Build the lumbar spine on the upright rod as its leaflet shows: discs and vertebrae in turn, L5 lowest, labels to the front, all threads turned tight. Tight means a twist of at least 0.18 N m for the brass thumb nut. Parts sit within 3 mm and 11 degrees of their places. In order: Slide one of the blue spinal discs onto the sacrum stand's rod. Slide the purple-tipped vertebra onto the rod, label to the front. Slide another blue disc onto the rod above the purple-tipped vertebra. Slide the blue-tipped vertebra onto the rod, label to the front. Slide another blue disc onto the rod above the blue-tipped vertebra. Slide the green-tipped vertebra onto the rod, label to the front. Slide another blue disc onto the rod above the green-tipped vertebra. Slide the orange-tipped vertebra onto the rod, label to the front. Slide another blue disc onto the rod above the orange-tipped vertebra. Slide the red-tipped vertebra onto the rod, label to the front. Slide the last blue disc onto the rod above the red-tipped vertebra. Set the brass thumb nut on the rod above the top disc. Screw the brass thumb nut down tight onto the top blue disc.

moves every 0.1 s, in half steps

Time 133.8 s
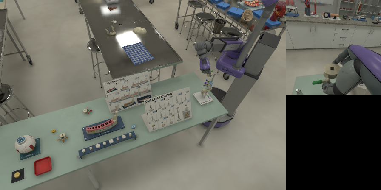C550 R645754517549587495490500400026t515513622i516576623m507532570r492529564l483531557e639721561

R516484496
hold
hold
hold
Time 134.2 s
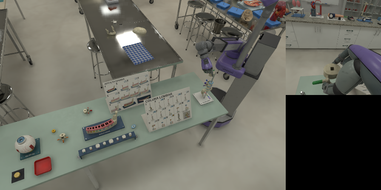C550 R646753516550587498495500400026t515513622i516576623m507532570r492529564l483531557e639719560

R507500510
R516500519
R532502535501498502500
R546504548
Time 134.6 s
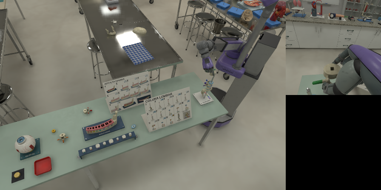C550 R650753520549587498496500400026t515513622i516576623m507532570r492529564l483531557e642719562

R555508557
R556510559
R543512548
R529512534
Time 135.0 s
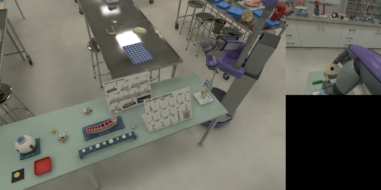C550 R660755530549587498496500400026t515513622i516576623m507532570r492529564l483531557e652722572

R516512519
R506510508
hold
R501500502
